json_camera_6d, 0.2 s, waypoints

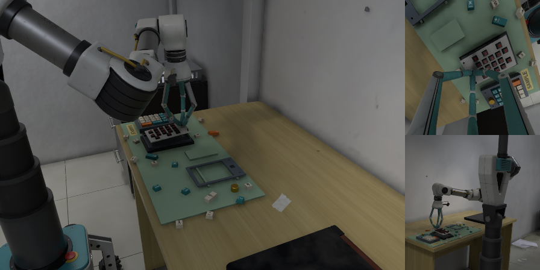R -66 -41 1068, 5 88 47, -80 -25 55, 3, tips 0 -8 198, 5 4 199, -7 5 199. Base. Camera 528, -2 -88 -47
{"arm": {"position": [-0.066, -0.041, 1.068], "rotation": [-0.601, 0.401, -0.691, -0.797, -0.247, 0.551], "gripper": 0.003, "thumb": [0.000, -0.008, 0.198], "index": [0.005, 0.004, 0.199], "middle": [-0.007, 0.005, 0.199]}, "base": [0.000, 0.000, 0.000]}

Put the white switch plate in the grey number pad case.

{"arm": {"position": [-0.070, -0.035, 1.073], "rotation": [-0.602, 0.401, -0.690, -0.797, -0.250, 0.550], "gripper": 0.004, "thumb": [0.000, 0.003, 0.195], "index": [-0.009, -0.005, 0.192], "middle": [0.011, -0.005, 0.191]}, "base": [0.000, 0.000, 0.000]}
